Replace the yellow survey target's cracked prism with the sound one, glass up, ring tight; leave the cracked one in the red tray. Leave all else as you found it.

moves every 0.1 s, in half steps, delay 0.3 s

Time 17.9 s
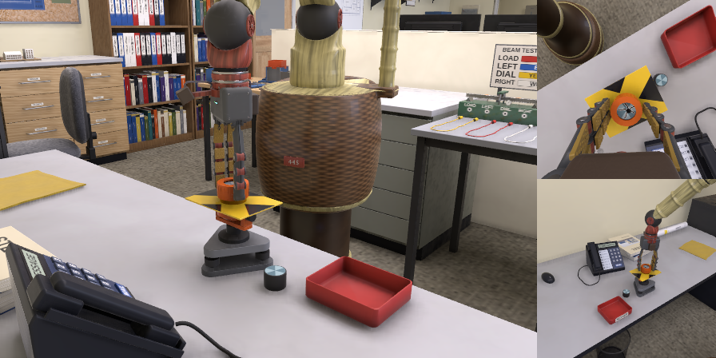C518 R485570461500600500526500404065e509429533

R499496502500612500500
R499496502501612502500
R499496504501612502500
R499496504500612500500
R499496502500612500500
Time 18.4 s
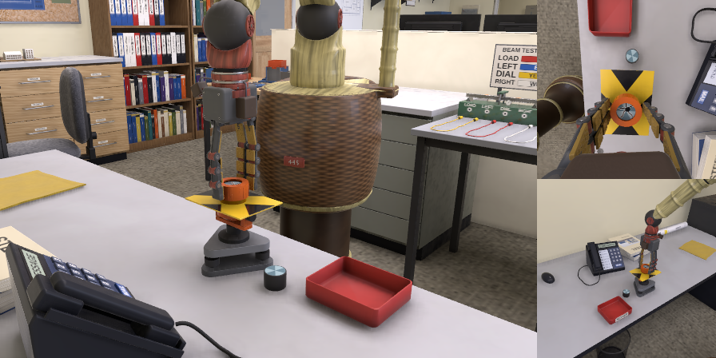C518 R485571460500600500430500429065e509429533

R499498502501612502500
R501498502501610502500
R501496504500610500500
R499496504498612501500
R499496504500612500500
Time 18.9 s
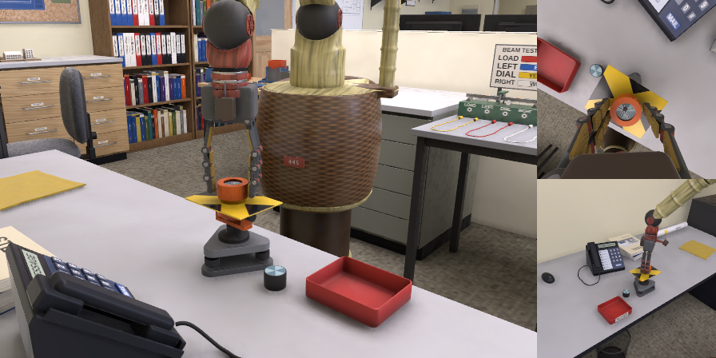C518 R484570461500600500403500525065e509429533

R499496502500612500500
R499496502501612502500
R501496502501612502500
R501496502500604500500
R499496502500566500500
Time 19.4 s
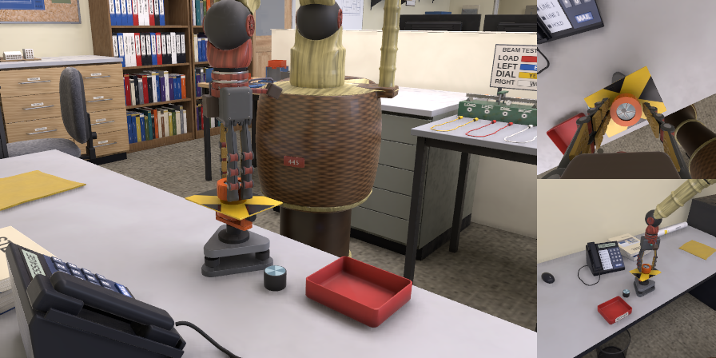C518 R485570461500600500472500596065e509429533

R499498504500524500500
hold
hold
R499496502498500501487
hold
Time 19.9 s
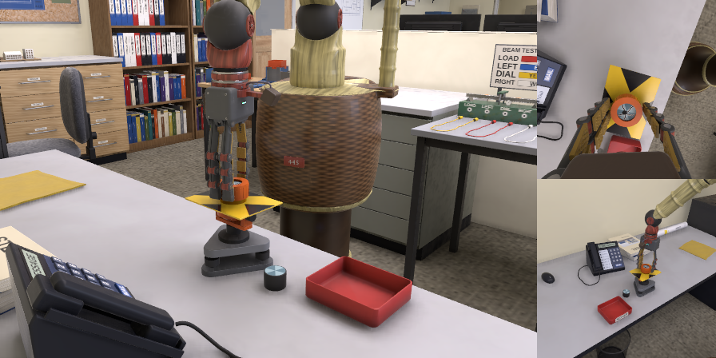C518 R485571461500600500542500591065e510429533

hold
hold
hold
hold
hold
